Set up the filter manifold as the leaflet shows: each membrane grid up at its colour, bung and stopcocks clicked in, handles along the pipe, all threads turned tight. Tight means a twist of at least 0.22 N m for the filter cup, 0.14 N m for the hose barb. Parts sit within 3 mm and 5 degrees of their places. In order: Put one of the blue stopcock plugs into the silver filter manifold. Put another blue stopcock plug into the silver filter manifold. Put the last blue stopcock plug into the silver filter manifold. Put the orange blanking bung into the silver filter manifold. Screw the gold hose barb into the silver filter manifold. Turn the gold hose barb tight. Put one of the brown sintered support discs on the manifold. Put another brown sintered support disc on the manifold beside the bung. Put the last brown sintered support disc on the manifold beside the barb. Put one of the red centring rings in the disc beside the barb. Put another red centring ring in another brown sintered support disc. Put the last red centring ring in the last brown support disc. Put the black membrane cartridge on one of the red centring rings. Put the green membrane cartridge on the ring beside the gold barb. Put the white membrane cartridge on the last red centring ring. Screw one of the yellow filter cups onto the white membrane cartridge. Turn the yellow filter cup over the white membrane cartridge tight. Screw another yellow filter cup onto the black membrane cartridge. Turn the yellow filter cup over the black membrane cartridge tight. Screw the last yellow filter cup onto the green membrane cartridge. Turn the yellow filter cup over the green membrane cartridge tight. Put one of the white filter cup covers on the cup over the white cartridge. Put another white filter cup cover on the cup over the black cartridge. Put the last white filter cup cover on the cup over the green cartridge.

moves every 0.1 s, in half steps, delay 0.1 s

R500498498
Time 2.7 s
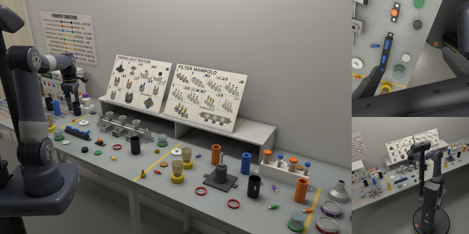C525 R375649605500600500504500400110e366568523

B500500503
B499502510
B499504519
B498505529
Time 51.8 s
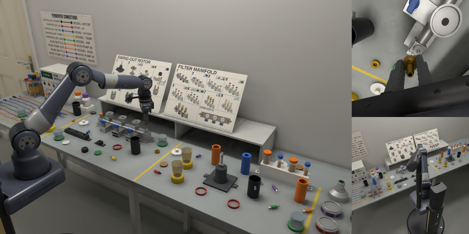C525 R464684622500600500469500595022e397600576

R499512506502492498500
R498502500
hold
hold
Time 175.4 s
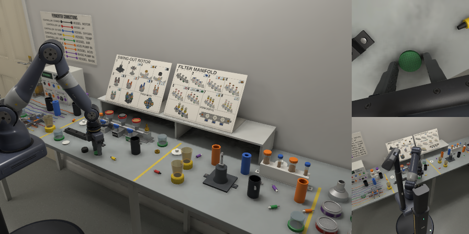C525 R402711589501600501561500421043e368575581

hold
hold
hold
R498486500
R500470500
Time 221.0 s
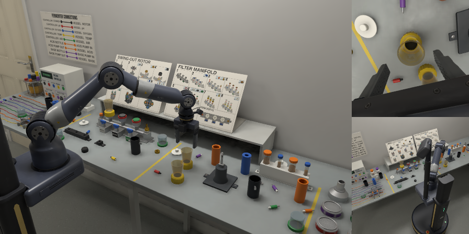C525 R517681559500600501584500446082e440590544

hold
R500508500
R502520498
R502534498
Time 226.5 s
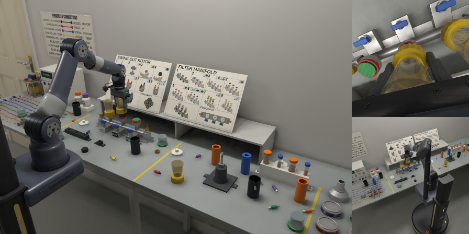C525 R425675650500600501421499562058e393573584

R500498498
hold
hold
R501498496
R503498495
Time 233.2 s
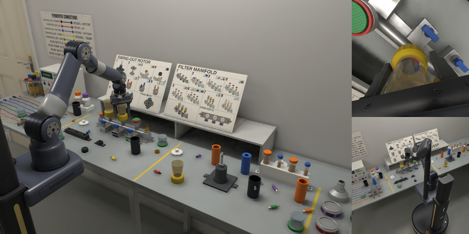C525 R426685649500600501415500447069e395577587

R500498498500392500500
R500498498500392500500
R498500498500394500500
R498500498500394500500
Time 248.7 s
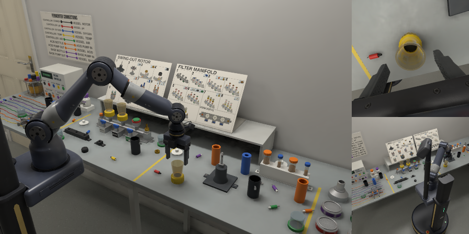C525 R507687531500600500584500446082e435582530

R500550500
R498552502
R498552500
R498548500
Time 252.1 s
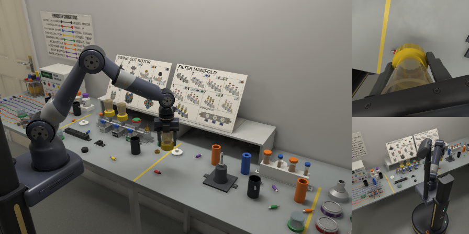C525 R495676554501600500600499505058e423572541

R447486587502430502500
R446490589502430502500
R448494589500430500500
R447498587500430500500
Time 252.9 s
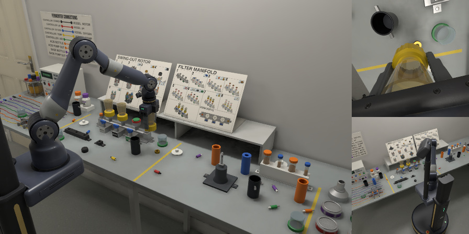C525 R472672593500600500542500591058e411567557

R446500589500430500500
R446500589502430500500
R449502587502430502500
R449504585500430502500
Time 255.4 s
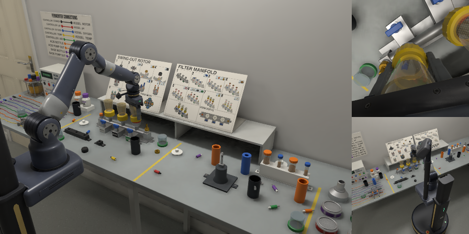C525 R448681635502600500435502576058e404576580

R498522498
R498512498
R498496500
R496482499
R498474500
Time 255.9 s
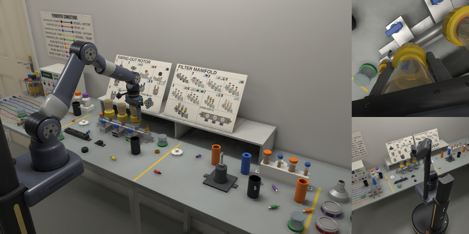C525 R448681635501600500435500576058e404576579

R498474500
R498484498
hold
hold
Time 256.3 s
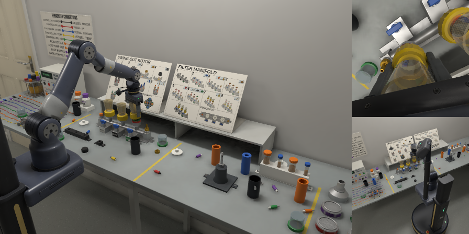C525 R447677636500600500435500576058e403574578

hold
hold
hold
R501500496
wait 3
R501506496
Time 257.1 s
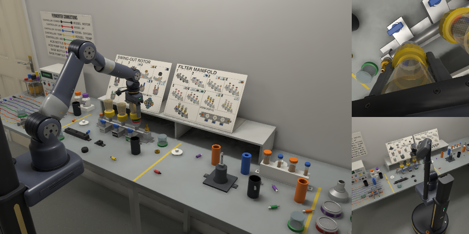C525 R447677635500600500435500576058e403574578

R501514494
R501518494
R500518498
R500520498
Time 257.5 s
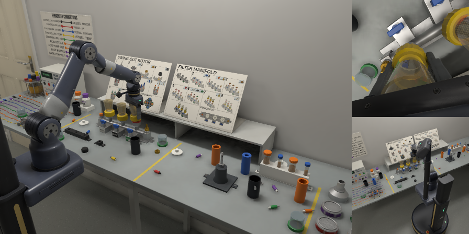C525 R448680635500600500435500576058e404575578

R500520498
R498520498
R500514498
R499508496
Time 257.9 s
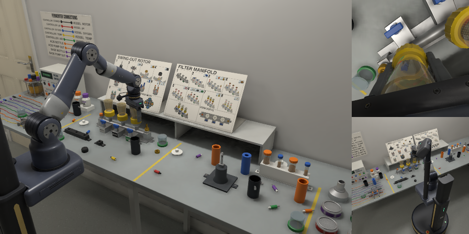C525 R448685635500600501435500576058e405576580

R497504495
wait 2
R497504495500544500500
R497504495500586500500
R497504495500602500500
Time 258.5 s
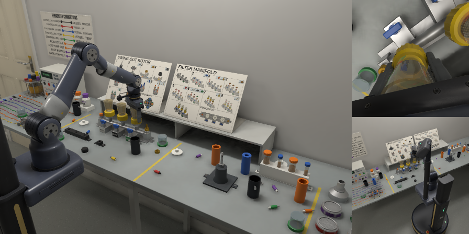C525 R448685635500600501445499584058e405577580

R497504495500604500500
R497504495500606500500
R497504497500606500500
R497504497500604500500
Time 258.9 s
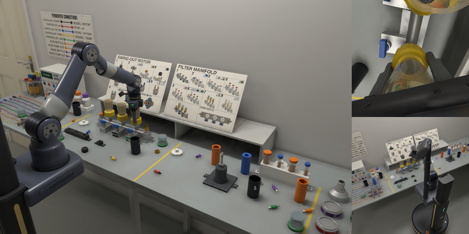C525 R448685635500600501520499598058e405577580

R497504497500606500500
R497504497500606500500
R497502497500604500500
R497502497500604500500
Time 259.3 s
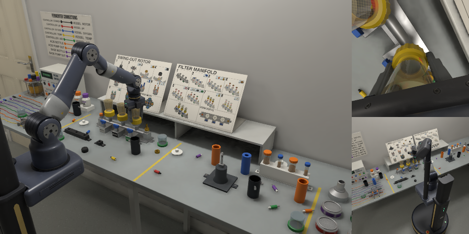C525 R448685635500600501584500555058e405577580

R497502497500604500500
R497502497500604500500
R497502497500604500500
R497502497500604500500
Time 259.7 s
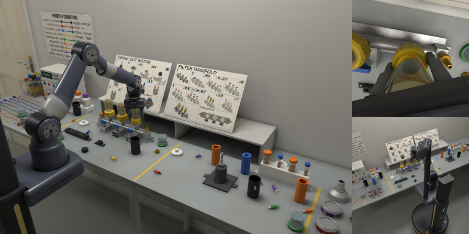C525 R448685635500600501598500480058e405577580

R497502497500604500500
R497502497500602500500
R498502498500604500500
R498502498500606500500
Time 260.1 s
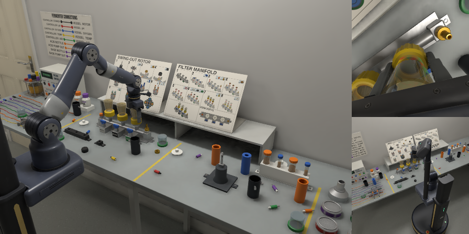C525 R448685635500600501555500417058e405577580

R498502498500604500500
R498500498500602500500
R499500496500606500500
R499500496500606500500
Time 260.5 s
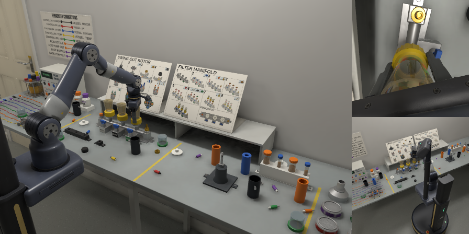C525 R448685635500600501480501402058e405577580

R497500495500604500500
R497500495500602500500
R497500495500602500500
R497500495500604500500
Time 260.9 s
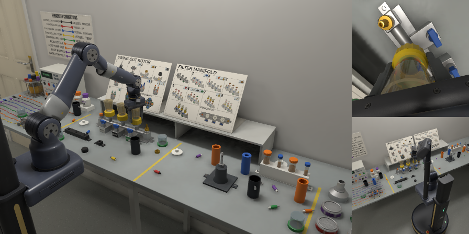C525 R448685635500600501416500445058e405577580

R497500495500604500500
R497500495500604500500
R497500495500598500500
R497500495500560500500
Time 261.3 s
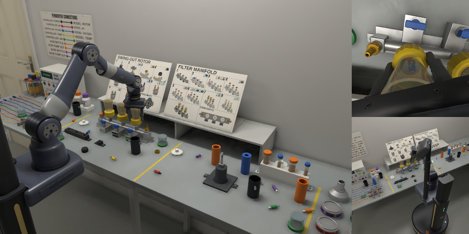C525 R448685635500600501402500521058e405577580

hold
hold
hold
R497500495500500500511
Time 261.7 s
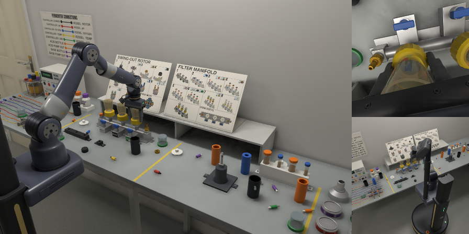C525 R448685635500600501411500546058e405577580

hold
hold
hold
R500498500
hold
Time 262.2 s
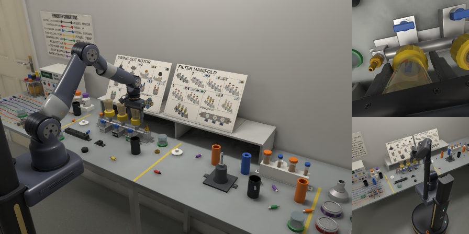C525 R448686635500600501411500546069e405577580

R500498500500476500500
R500498498500432500500
R500498498500402500500
R500498498500396500500
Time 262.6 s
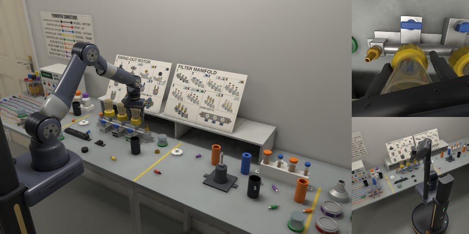C525 R448685635500600501401500514069e405577580

R498498498500396500500
R498498498500394500500
R500498498500394500500
R500498498500396500500
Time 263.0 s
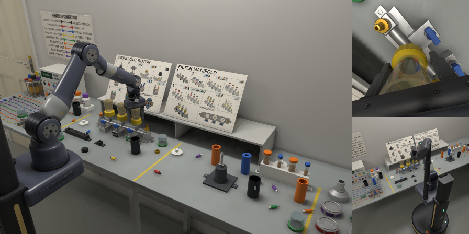C525 R448685635500600500422500438069e405577580

R498500498500394502500
R498498498500392502500
R500498498500394500500
R500498498500396500500
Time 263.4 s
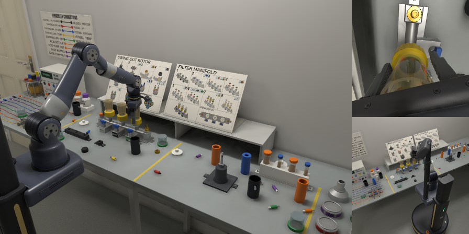C525 R448685635500600500492500400069e405577580

R498500498500396500500
R498500498500392500500
R500498498500394500500
R500498498500394502500
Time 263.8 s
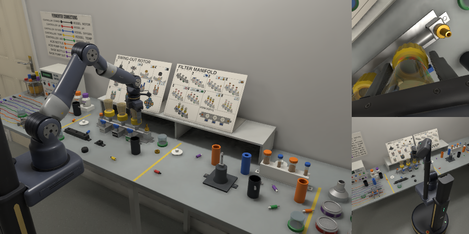C525 R448685635500600500567500426069e405577580

R500498498500396502500
R500498498500394500500
R498498498502418500500
R498498498500460500500
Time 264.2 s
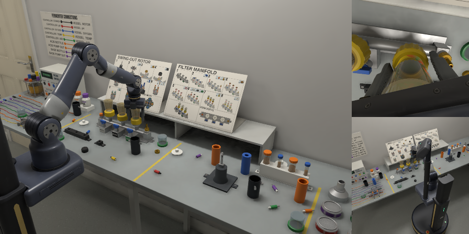C525 R448685635500600500600500494069e406577580

hold
hold
R498500498500500500481
hold
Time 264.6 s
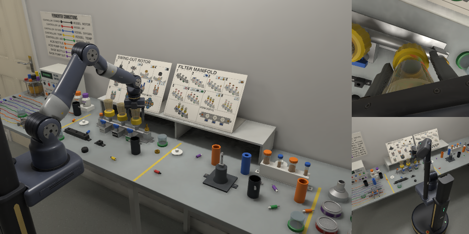C525 R448685635500600500600500504069e405577580

hold
hold
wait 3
R498500500502502500490
R498500500502526500500
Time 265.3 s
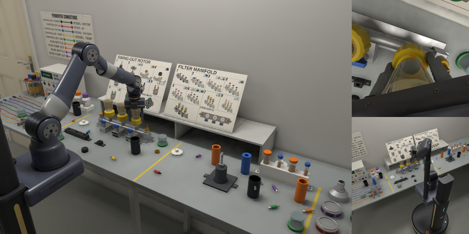C525 R448685635500600500600500504057e405577580

R498500500500568500500
R498500500500596500500
R498500498502604500500
R498500498500608500500
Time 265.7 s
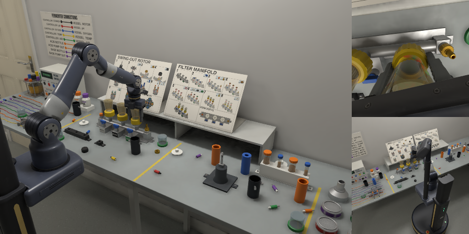C525 R448685635500600500588500453057e406577581

R498500498500608500500
R498500498500606498500
R498500498500608498500
R498500498500606498500
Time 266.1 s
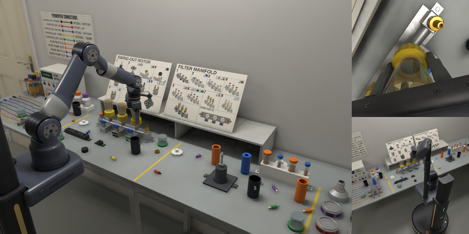C525 R448686635499600500525500403057e406577580

R498500498500606498500
R498498498500608498500
R498498498498608498500
R498498498498606500500
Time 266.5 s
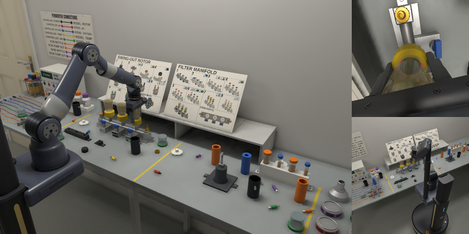C525 R448686635499600501447500415057e406577580

R498498498498606500500
R498498498498606500500
R498498498498606500500
R498498498498606500500
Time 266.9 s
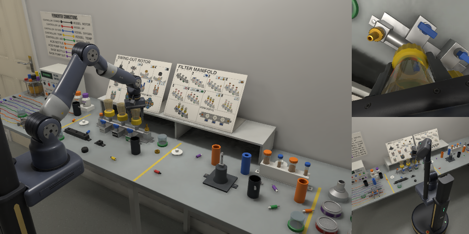C525 R448686635500600501402500480057e406577580

R498498498498606500500
R498498498500582500500
R498498498500540500500
R497498497500510500500
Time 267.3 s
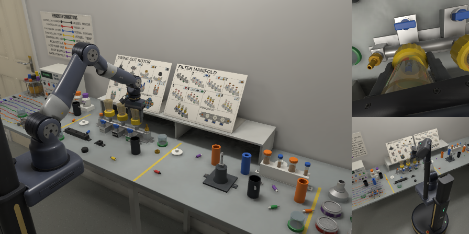C525 R448686635500600501411500545057e406577580

hold
hold
R497496497498498500512
hold
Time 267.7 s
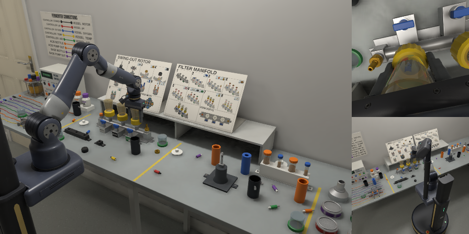C525 R448686635500600501412500547058e406577580

R500498498500500500500
hold
hold
hold
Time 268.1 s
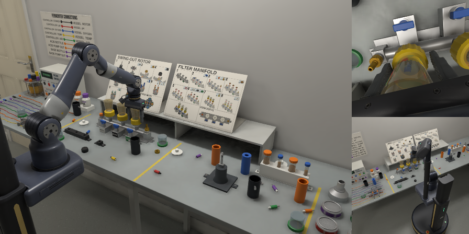C525 R448686635500600500412500547069e406577580

R498500498500476500500
R498500498500432500500
R498498498500404500500
R500498498500394500500
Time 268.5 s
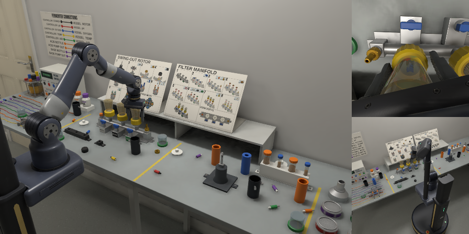C525 R448686635500600500401500514069e406577581

R500498498500394500500
R500500498500392500500
R498498498502394500500
R498498498500396502500
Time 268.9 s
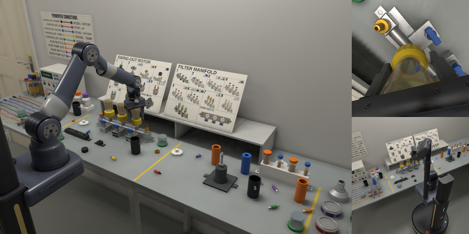C525 R448686635500600500422500438069e405577581

R500498498500394500500
R500500498500394500500
R498498498500392500500
R498498498500394500500
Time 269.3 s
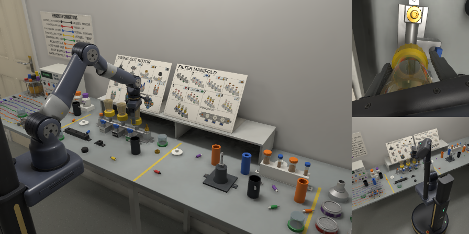C525 R448686635500600500491500400069e406577580

R500498498500394502500
R500500498500394502500
R500500498500394500500
R498498498500396500500
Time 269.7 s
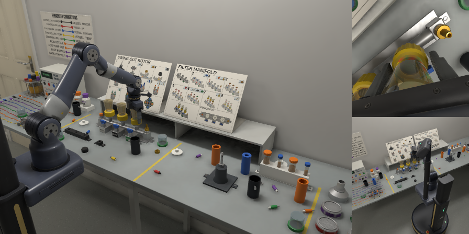C525 R448686635500600500566500425069e406577581

R498498498500392500500
R500498500500392500500
R500498498500418500500
R498498498500462500500
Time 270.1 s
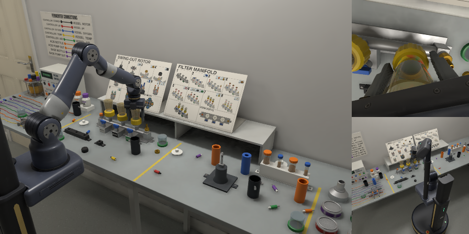C525 R448686635500600500600500495069e406577581

hold
hold
R500500498500500500481
hold
